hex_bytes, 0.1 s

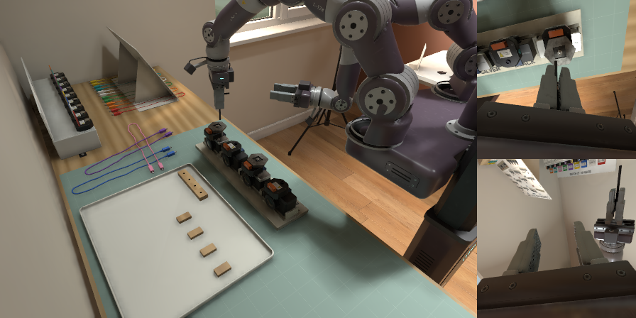R 130 465 971, -95 1 31, -31 1 -95, 50. L -62 465 879, -1 100 1, -21 -1 98, 8. Base. Camera 657, 0 62 79, 100 0 0

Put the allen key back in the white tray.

8008137FA800800800B9873C7737B67FD7FD84BFFF800800800
